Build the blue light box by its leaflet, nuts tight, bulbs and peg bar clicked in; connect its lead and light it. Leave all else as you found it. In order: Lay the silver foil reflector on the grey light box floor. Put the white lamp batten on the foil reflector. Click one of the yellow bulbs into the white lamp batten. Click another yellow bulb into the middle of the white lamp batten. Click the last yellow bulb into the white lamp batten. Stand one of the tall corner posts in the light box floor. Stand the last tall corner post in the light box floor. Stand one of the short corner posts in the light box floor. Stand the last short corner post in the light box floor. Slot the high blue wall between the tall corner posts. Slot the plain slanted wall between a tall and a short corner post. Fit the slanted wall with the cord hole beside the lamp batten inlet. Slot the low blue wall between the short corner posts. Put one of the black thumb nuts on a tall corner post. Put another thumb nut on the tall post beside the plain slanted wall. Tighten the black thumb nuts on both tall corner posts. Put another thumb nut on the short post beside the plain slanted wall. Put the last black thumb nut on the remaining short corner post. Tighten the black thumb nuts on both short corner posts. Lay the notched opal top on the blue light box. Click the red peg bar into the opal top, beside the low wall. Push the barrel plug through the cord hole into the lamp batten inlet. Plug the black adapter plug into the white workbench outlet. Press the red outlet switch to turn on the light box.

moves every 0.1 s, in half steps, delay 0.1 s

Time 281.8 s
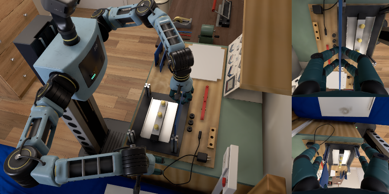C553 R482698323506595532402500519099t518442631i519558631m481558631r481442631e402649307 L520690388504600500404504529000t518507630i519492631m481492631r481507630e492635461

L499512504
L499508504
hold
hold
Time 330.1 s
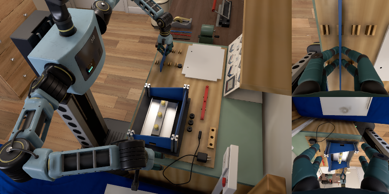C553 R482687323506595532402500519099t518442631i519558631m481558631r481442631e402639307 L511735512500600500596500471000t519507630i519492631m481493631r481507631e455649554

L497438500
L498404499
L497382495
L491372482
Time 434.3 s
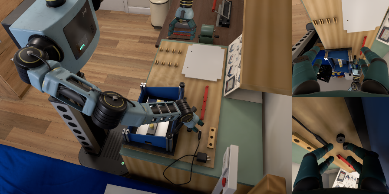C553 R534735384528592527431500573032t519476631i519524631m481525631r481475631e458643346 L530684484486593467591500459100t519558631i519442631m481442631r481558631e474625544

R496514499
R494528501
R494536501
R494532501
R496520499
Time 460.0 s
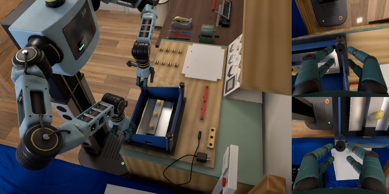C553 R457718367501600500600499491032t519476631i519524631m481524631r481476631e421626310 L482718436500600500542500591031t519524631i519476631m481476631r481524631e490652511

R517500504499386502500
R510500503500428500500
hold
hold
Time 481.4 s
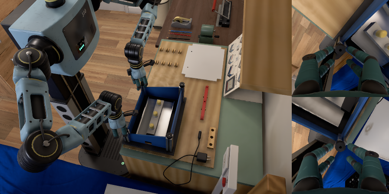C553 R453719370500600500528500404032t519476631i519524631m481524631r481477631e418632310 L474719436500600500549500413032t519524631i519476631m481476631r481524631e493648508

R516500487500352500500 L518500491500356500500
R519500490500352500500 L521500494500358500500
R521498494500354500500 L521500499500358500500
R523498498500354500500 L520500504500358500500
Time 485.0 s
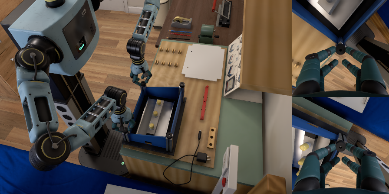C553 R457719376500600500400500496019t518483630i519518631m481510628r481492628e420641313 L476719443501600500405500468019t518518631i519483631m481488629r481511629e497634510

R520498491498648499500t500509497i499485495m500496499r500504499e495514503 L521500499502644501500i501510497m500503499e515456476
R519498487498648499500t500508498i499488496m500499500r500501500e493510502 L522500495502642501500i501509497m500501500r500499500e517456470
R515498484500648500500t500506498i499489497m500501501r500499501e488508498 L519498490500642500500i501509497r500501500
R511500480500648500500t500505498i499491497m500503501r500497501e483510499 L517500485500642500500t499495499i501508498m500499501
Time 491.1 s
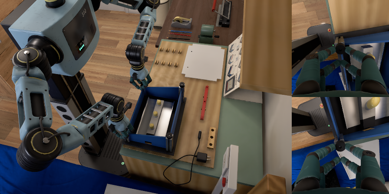C553 R455719368500600499579500439018t518483631i519518631m481508627r481492627e419629310 L475719434501600500584499446018t518517630i519483631m481494627r481507627e490652508

R488500521501636498500t500504499i500494498m500505502r500495502e496520502 L486500520500644500500t500495499i500510497m500499501r500502501
R492500522500636500500t501503499i500495498m500505501r500495501 L492500522500644500500i500509497m500498501r500502501
R495500522500636500500t501502499i500496498m500504501r500495501 L497498523500642500500r500502501
R499500523500636500500i500496499m500504501r500496501 L501500524502642501500t500496499i499508498m500498501r500502501e517454504
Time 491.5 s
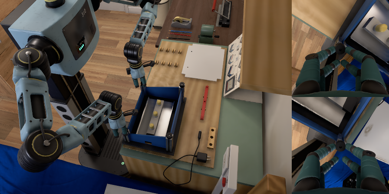C553 R453719371500600500513500401020t518483631i519518631m481513629r481487629e418633310 L473719437501600500518500402019t518517631i519482631m481492628r481509628e494646508

R505500522500636500500m500502501r500498501 L505500522503642500500t500497499i499506498m500497501r500503501e518452500
R509500520501636498500t500506498i500491497m500497499r500504499 L509500520501644498500t500498499i499505498m500496501r500504501
R512500517500636497500t500508497i500487495m500492497r500509497 L513500519500644500500t500499500i499504499m500496501r500504501
R514500514498636499500i500486495m500492497 L516498515500644500500t500498500i499506499m500498501r500502501
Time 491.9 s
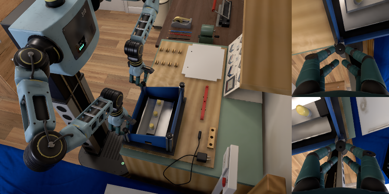C553 R454719374500600500440500420019t519483631i519518631m481513629r481487630e419637312 L474719441501600500440500420020t518518630i519482631m481489629r481512629e496639509

R517498511500636500500i500488496r500504498e508520509 L520498511502642501500t500495499i499511497m500504499r500496499
R519498508500636500500t500506498i500490497m500499500r500499500e506518508 L521500506502642501500t500493497i499513495m500507497r500493497
R520498504501638498500t500505499i500491497m500502501r500497501e504516508 L522500502503642500500t500493498i499512496m500505498r500494498
R518498500500638497500i500492498m500504502r500497502e499518507 L521500496501644498500t500495499i499509497m500501500r500499500
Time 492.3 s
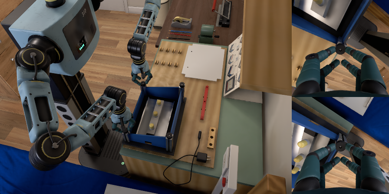C553 R457719376500600500401499486019t519483631i519518631m481508627r481492628e420641313 L477719443500600500401500489019t518517630i519483631m481492628r481509628e498632509

R518500497500636497500t500504499i500493498r500497501e496516505 L521498494500644500500t500496499i499507498m500497501r500503501
R518500491500636500500t500504499i500494498m500504501r500497501 L517500488500644500500i499506499m500496502r500504502
R516500487500636500500t500503499i500495498m500504501r500496501 L515500484500642500500t500497500i499505499m500496502r500504502
R513500484500636500500i500496499m500504501r500496501 L512500482501642498500t500498500i499505499m500496502r500504502
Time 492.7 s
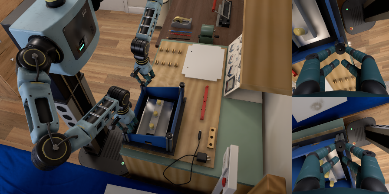C553 R460719375500600500420500560020t518482631i519518631m481512629r481488629e420643314 L481719442500600500424500565020t519518631i519482631m481490629r481511629e500625505

R508500484500630500500i500495499m500502501r500498501 L508500481501636498500i499504499m500497501
R501500486500594500500t501506498i500491497m500497499r500503499 L504500485501598498500i499504498r500503500
Rt500508498i500489496m500493498r500507498 L502498491500554500500i499504499m500498500r500502500
R498498499r500506498 Li499503499e502490488
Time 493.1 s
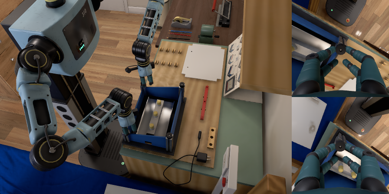C553 R462719373500600500474500596019t518482631i519518631m481513629r481487629e417645314 L482719439501600500483500599020t519519632i519483631m481487630r481514630e502621499

Rt500507498i500490497m500497499r500503499 Li499502499
Rt501505499i500492498m500502501r500498501 Lt500498499i499502499
Rt501504499i500494498m500504501r500496501 Li499502499
Rt501503499i500495498m500505501r500495501 Lr500501500
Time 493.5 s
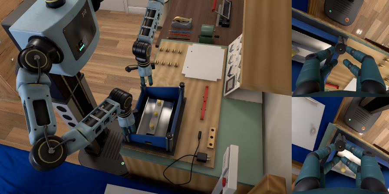C553 R462719372500600500477500597019t518482631i519518631m481510629r481490629e417646314 L482719439501600500488500599021t519519631i519482631m481486630r481515630e502619498

Rt500502499i500497499m500501500r500499500 Lt500499500i500501500
R499500502500498500500t499500500i500499500m500497499r500503499 L499498502500496500500t500499500i500500501r500499500
R497500503500488500500t500498500i500502500m500499499r500501499e506494499 L497498503500486500500t500502500i500498500m500498500r500502500
R498500506500472500500t500496500i500504500m500502500r500498500 L498500506500472500500t500504500i500496500m500495500r500504500
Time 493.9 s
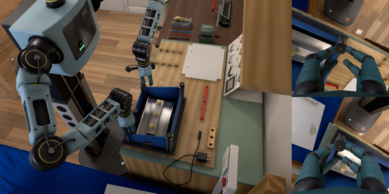C553 R462719373500600500477500597021t518481631i519518631m481511629r481489629e417646314 L482719439501600500487500599022t519520632i519482632m481486630r481515630e502619498

R495498509498444499500t501493500i500507500m500509501r500491501 L494500511500444500500t500506499i500494499m500492500r500507500
R491498514498410499500t500496500i500505500m500510502r500490502 L493500515500410500500t500504500r500507501
R488498518500382500500i500502500m500509502r500491502 L488500518500382500500t500501500i500497500m500495501
R483498517500366500500m500506502e516486500 L485500519500366500500
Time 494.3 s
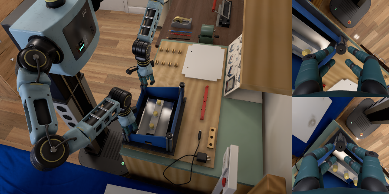C553 R461719374500600500444501583032t518476631i519524631m481519630r481481630e418645314 L482719440500600500453500588032t519525631i519477631m481478631r481522631e502621500

R480500515500362500500m500504501r500496501e514484499 L482500516500362500500
R478500511500360500500t501500500e511480496 L479500514500360500500m500499500r500501500
R478500505500360500500e507482495 L477500509500360500500
R477498499500360500500m500501500e502480494 L476500504498360499500
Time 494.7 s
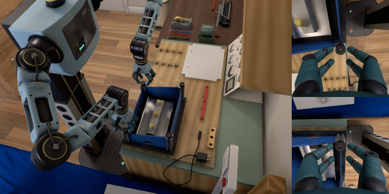C553 R459719376500600500402500519032t518476631i519524631m481523631r481477631e420643314 L479719443500600501404500529033t519524631i519476631m481476631r481523631e500627505

R477498497500360500500e499478492 L476500498498360499500
R478498492499360502500 L477500494498360499500
R479500488499360502500 L479500491500358500500
R483500483500360500500 L482500488500358500500
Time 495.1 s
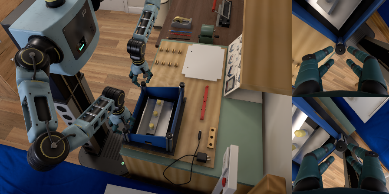C553 R455719375500600500418500442032t519476631i519524631m481524631r481476631e420639313 L475719442500600500413500451033t519524631i519476631m481476631r481524631e498633509

R487500481500360500500 L484500485500360500500
R491498480500360500500e495472491 L487500481498360499500e487540494
R495498481500360500500 L494500479500360497500e488538493
R499498479500358500500 L498500477500360497500e489536491
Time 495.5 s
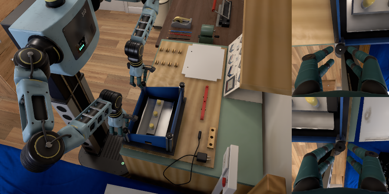C553 R453719372500600500485500401032t519476631i519524631m481524631r481476631e418635311 L473719439500600500475500403033t519524631i519476631m481476631r481524631e496641509

R504500480499360502500 L502500478500360500500
R508500481498360499500 L505498481500360500500
R513498484498360499500 L510498482500358500500
R516498487500360500500 L513500484498360499500
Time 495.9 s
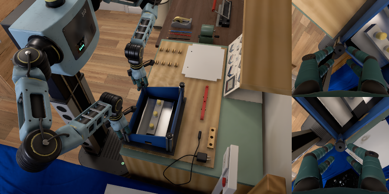C553 R454719369500600500561500421032t519476631i519524631m481524631r481476631e418631310 L474719436500600501552501415033t519524631i519476631m481476631r481524631e493647508

R515498491499382502500 L512500489498384499500
R509500495499426502500 L508500496498426499500
hold
hold
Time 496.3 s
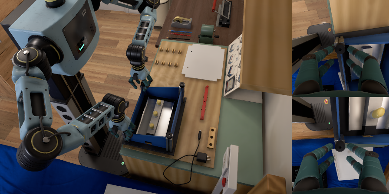C553 R456719367500600500595500469032t519476631i519524631m481524631r481476631e420629310 L476719434500600500592500460033t519524631i519476631m481476631r481524631e491652508

hold
hold
R499498502t500506500i500495500m500495500r500505500 Lt500494500i500505500m500505500r500495500
hold
Rt500506500i500495500m500495500r500505500 Lt500494500i500505500m500505500r500495500
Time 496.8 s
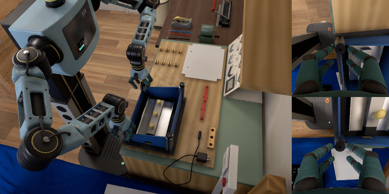C553 R456719367500600500596500471030t519477631i519523631m481523631r481477631e420629310 L476719434500600500593500462030t519523631i519477631m481477631r481523631e490653508

Rt500506500i500495500m500495500r500505500 Lt500494500i500505500m500505500r500495500
Rt500501499i500495500m500495500r500505500 Lt500499500i500505500m500505500r500495500
Ri500498500m500495500r500505500 Li500500499m500505500r500495500
Ri500500499m500495500r500505500 Li500500499m500505500r500495500
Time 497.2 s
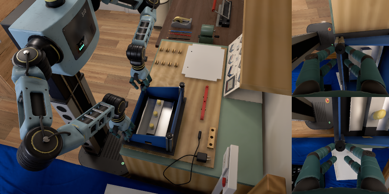C553 R456719367500600500596500471020t519482632i519518632m481517631r481483631e420629310 L476719434500600500592500462021t519518632i519481632m481483631r481517631e490653508

Rm500495500r500505500 Lm500505500r500495500
Rm500495500r500505500 Lm500505500r500495500
Rt499500500m500495500r500505500 Lm500505500r500495500
Rm500495500r500505500 Lm500505500r500495500
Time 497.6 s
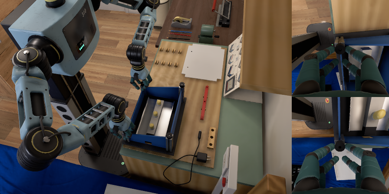C553 R456719367500600500596500471022t519481631i519519631m481510631r481490631e420629310 L476719434500600500592500462023t519518632i519480631m481490631r481510631e490653508

Ri500501500m500495500r500505500 Lm500505500r500495500
Rt500504498i500494498m500494497r500505497 Lt500493498i500507498m500507497r500493497
Rt500513495i500481493m500482490r500517490 Lt500485494i500521492m500518489r500482489
Rt500521491i500470485m500472481r500527481 Lt500478489i500531484m500528480r500472480
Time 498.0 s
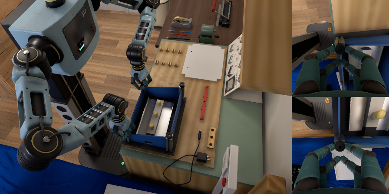C553 R456719367500600500596500471020t518481630i519517630m481506631r481494631e420629310 L476719434500600500592500462020t519517631i519481631m481494631r481506631e490653508

Rt500522490i500469483m500471479r500529479 Lt500477489i500533482m500529479r500471479
R496498502500502500500m500471479r500529480e506496502 L496498502500504500500i500533482r500471479
R493498502501522498500e498494499 L495498503501520498500
R492496504501542498500 L491498505501538498500
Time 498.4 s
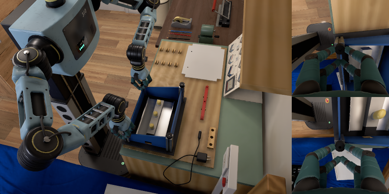C553 R456719367500600500595500470017t518483630i519516630m481505630r481495629e420629310 L476719434500600500592500460017t519516630i519482630m481495630r481505630e490653508

R489496504500550500500 L491498505500546500500
R491496505500548500500 L491498505500546500500
R491498505500544500500 L492498506500542500500
R491498505500542500500 L492498506500538500500
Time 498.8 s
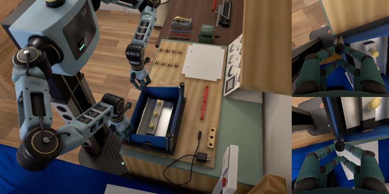C553 R455719367500600500585500447017t518483630i519516630m481505630r481495629e419629310 L475719434500600500579500439017t519515630i519483630m481495630r481505630e491651508

R491498505500540500500 L492498506500538500500
R492496506500540500500 L494498508500538500500
R492496506500540500500 L494498508501538498500
R492498506500542500500 L494498508501538498500e511484496
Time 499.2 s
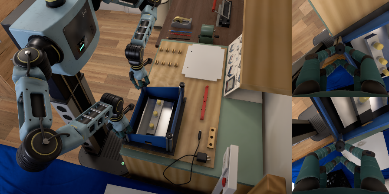C553 R454719368500600500570500429016t517483630i519516630m481505630r481495629e419630310 L474719435500600500564500424017t520515630i519483630m481495630r481505630e492650508

R492498506500542500500 L494498508500538500500
R494498508501540498500 L494498508500536500500
R495498506501532498500 L495498506500530500500
R495498506500524500500t502521491i499469482 L495498506500522500500
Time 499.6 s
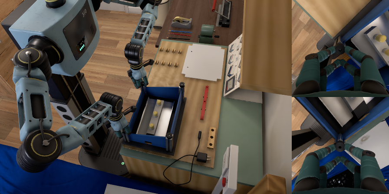C553 R454719369500600500551500414017t517483630i519516630m481505630r481495629e418631310 L473719436500600500546500411017t520515630i519483630m481495630r481505630e493647508

R496498505500518500500 L496498505500516500500
R496498505500516500500 L496498505500514500500
R496496505500516500500 L496498505500514500500
R496498505500516500500 L496498505500514500500
